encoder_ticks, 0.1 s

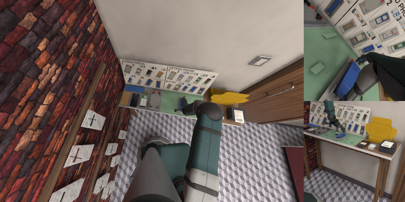R joints -68 79 89 -28 -11, 272 535 33, 13 2 -99, 24 97 5, 96, tips 15 -20 118, 21 113 120, 4 114 121. Torso joints 882. Base. Head 85 69. Camera -55 229 988, 3 36 -93, 100 -8 0
1279,2945,3060,1728,1923,96,15,-20,118,21,113,120,4,114,121,882,0,0,2048,3018,2830

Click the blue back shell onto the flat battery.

1280,2935,3069,1729,1923,96,15,-20,118,21,114,120,4,114,121,882,0,0,2048,3017,2830
